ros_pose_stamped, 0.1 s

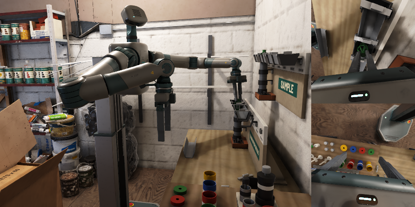R 338 -510 342, 0 0 -100, 0 100 0, 128. L 705 385 330, 8 -19 -98, 92 40 0, 21. Base. Camera 522 -1449 640, -22 96 -18, 98 22 -3
right_pose: {position: {x: 0.3384, y: -0.5105, z: 0.3422}, orientation: {x: 0.000, y: -1.000, z: -0.001, w: 0.001}}
right_gripper: {position: 0.1280}
left_pose: {position: {x: 0.7048, y: 0.3855, z: 0.3298}, orientation: {x: 0.547, y: 0.831, z: -0.056, w: 0.085}}
left_gripper: {position: 0.0206}
base: {forward: 0.0000, left: 0.0000, turn_left: 0.000}

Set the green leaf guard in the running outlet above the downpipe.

right_pose: {position: {x: 0.3382, y: -0.5106, z: 0.3422}, orientation: {x: 0.000, y: -1.000, z: -0.001, w: 0.001}}
left_pose: {position: {x: 0.7050, y: 0.3856, z: 0.3248}, orientation: {x: 0.547, y: 0.831, z: -0.056, w: 0.086}}
left_gripper: {position: 0.0167}
base: {forward: -0.0001, left: 0.0000, turn_left: 0.000}
